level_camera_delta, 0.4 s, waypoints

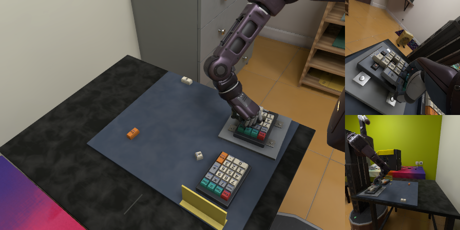R 180 608 530, 0 100 0, 84 0 -55, 12, tips 14 20 91, 15 54 92, 6 36 58, -8 35 51, -18 33 47. Base. Camera 665, -5 72 69, 100 6 0

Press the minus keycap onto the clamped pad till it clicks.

R491490504505500508504t500499500i499506500m500500504r500499503l501500504
